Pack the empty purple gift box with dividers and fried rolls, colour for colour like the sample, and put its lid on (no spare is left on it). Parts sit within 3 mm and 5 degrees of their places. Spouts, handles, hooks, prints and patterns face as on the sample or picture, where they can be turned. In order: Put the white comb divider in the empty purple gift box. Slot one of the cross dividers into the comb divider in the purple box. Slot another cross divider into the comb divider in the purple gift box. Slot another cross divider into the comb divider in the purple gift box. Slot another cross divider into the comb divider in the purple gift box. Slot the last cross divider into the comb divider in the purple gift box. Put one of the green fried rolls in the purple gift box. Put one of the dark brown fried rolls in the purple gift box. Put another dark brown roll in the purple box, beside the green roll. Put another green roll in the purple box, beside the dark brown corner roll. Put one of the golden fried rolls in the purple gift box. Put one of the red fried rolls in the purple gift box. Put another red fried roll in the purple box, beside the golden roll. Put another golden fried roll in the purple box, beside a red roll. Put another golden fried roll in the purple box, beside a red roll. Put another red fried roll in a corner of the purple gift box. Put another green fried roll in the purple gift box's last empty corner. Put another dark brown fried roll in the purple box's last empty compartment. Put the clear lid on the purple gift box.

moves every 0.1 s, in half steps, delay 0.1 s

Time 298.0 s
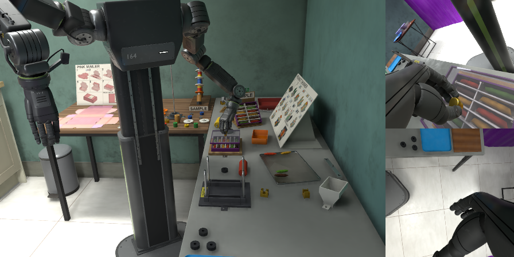C522 R409567436461571559540571441081t513490603i518589604m503590605r489590602l476588586e371486472 L534656620500600501561499579012t513474605i520451606m505449605r491465547l482465543e500560638

L501526498
L501528498
L500526500
L499522502
L499520502
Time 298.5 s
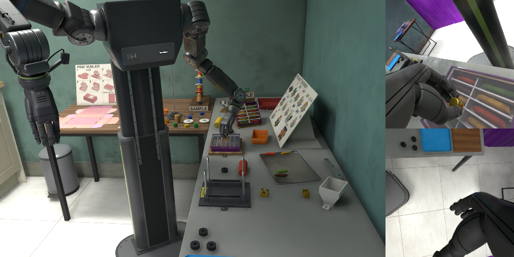C522 R409567436461571559540571441081t513490603i518589604m503590605r489590602l476588586e371486472 L534662620499600500560500580012t513474605i520451606m505449605r491465547l482465543e502564636

L500516500
L500510500
L500504500
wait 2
Lt501492498i499505498m500503499
Lt501500500i500501500m500501500
Lt500501500i500499500m500499500
Lt500501500i500498500m500498500
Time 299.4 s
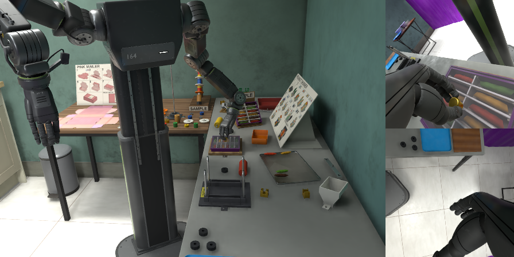C522 R409568436461571559540571441081t513490603i518589604m503590605r489590602l476588586e371486472 L534664620499600500560500580015t513477605i520449606m505448605r491465547l482465543e503566634

Lt500502500i500498500m500497500
Lt500502500i500497500m500497500
Lt500508500i500489500m500492500r500501502l500500502
Li500489499m500492500r500501505l500501503
Lt500505499l501502503
Lt500501500m500497500l501501504
